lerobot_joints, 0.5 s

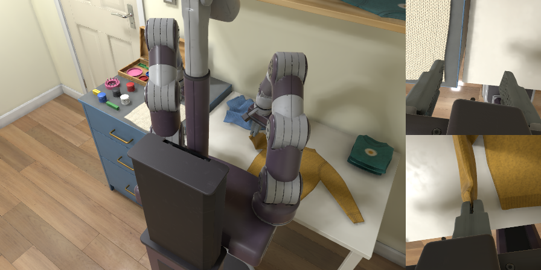R joints -27 19 21 103 11 33 29, 398 14 918, 3 14 -99, -18 -97 -14, 2. L joints 30 1 20 122 14 29 -49, 349 327 966, 20 -2 -98, -12 -99 0, 72. Torso joints 660. Base. Camera -496 -272 1751, 63 37 -68, 51 -86 0
{"right_j1.pos": -27.4, "right_j2.pos": 19.3, "right_j3.pos": 20.6, "right_j4.pos": 102.6, "right_j5.pos": 11.5, "right_j6.pos": 33.0, "right_j7.pos": 28.6, "right_grip.pos": 3, "left_j1.pos": 30.1, "left_j2.pos": 0.7, "left_j3.pos": 19.6, "left_j4.pos": 122.1, "left_j5.pos": 13.9, "left_j6.pos": 28.9, "left_j7.pos": -48.8, "left_grip.pos": 77, "t1.pos": 660.1, "forward.pos": 0.0, "left.pos": 0.0, "turn_left.pos": 0.0}

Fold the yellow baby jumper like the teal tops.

{"right_j1.pos": -15.2, "right_j2.pos": 9.9, "right_j3.pos": 26.0, "right_j4.pos": 111.1, "right_j5.pos": 26.0, "right_j6.pos": 29.1, "right_j7.pos": 3.8, "right_grip.pos": 1, "left_j1.pos": 17.2, "left_j2.pos": 0.3, "left_j3.pos": 22.4, "left_j4.pos": 128.2, "left_j5.pos": 6.7, "left_j6.pos": 23.7, "left_j7.pos": -31.7, "left_grip.pos": 66, "t1.pos": 660.1, "forward.pos": 0.0, "left.pos": 0.0, "turn_left.pos": 0.0}
